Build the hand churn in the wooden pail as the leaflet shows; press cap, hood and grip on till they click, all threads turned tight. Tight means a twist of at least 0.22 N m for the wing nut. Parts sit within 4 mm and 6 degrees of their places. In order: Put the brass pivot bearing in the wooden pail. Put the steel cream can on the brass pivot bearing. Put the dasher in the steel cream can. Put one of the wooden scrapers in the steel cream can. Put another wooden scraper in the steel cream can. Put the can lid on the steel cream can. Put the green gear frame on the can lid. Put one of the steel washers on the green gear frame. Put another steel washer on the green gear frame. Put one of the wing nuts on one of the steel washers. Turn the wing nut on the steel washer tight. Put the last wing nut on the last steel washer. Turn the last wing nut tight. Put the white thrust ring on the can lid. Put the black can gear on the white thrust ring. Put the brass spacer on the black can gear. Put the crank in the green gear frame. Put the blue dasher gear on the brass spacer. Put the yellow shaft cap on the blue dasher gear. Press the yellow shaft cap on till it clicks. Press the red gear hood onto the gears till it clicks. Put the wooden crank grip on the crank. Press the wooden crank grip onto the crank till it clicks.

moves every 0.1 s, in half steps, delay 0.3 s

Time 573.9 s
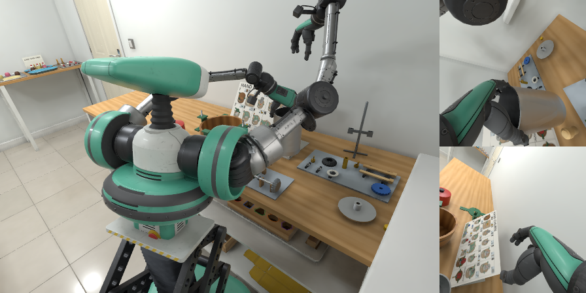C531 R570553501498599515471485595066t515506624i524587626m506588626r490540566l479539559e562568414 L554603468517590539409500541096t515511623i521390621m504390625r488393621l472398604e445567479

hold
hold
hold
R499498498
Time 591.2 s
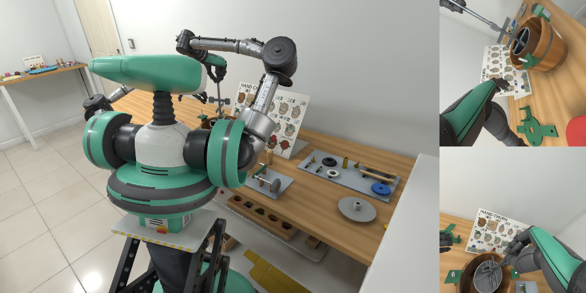C531 R490572498503596528586483548000t515541623i525555626m506548623r490543556l478542551e539541429 L453612550516589542407500537096t515526615i521381616m504380617r487380613l473386595e364588488

R501502490
R500506496
R498510501
R499512503
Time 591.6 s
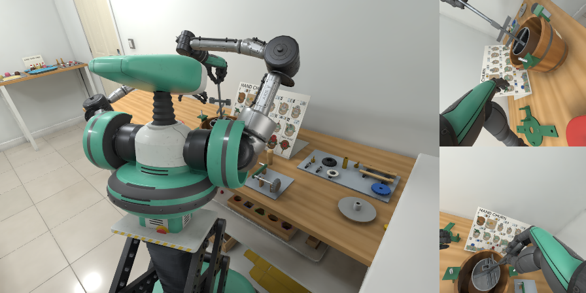C531 R490572496503596528586483548000t515541623i525555626m506548623r490543556l478542551e540540427 L453612550516589542407500537096t515526615i521381616m504380617r487380613l473386595e364588488

hold
hold
hold
R498508504494506502500
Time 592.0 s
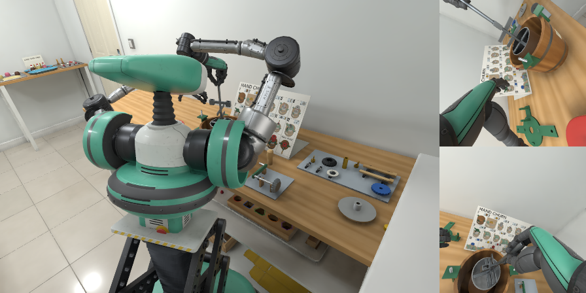C531 R490574496503596528586483548000t515541623i525555626m506548623r490543556l478542551e541541428 L453612550516589542407499537096t515526615i521381616m504380617r487380613l473386595e364588488

R498518511488512503500
R496526517483516503500
R499528517482518502500e468496520
R499530517482518502500e462490515
